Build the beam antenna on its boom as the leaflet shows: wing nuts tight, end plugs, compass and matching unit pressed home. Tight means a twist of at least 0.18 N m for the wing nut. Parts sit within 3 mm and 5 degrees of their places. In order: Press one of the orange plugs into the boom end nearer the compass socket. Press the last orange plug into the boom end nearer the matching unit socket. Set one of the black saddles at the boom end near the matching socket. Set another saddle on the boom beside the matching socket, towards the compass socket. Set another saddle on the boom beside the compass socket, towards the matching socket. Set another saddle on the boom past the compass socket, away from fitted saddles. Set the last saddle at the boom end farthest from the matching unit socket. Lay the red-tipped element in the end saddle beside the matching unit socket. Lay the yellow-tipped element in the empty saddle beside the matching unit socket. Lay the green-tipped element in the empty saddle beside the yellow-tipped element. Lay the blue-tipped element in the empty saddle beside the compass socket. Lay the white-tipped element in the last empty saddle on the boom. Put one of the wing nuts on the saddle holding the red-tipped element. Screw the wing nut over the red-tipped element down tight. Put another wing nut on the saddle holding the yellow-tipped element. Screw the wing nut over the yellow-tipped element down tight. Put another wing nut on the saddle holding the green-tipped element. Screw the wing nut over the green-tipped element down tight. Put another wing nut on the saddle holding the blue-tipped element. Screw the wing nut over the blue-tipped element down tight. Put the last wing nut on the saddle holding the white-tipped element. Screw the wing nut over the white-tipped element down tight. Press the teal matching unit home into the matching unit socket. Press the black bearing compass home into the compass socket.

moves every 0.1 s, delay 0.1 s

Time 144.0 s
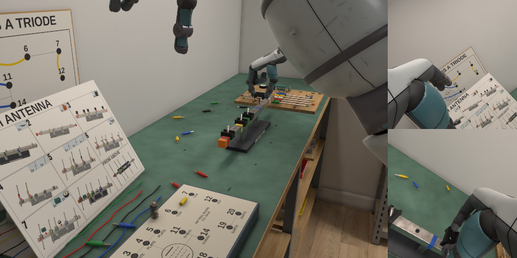C522 R562590567498600501411497546017t523533653i523583654m509556579e679513623 L483513400466591525573542446119t521514652i530370654m506370654e583557328

R500504501
R500505501e497497499
R500506500e497499499
R500505499
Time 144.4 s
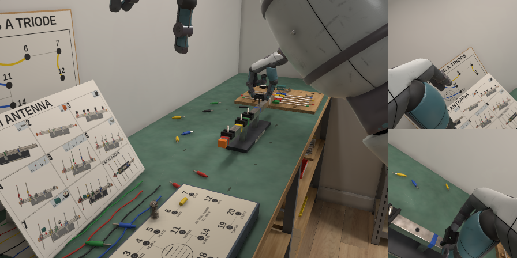C522 R562592567498600502412497547017t523533653i523583654m509556579e678513623 L484513400466591525573542446119t521514652i530370654m506370654e583557328

R500506499t501520495
R500505500
R500506500
R500506500
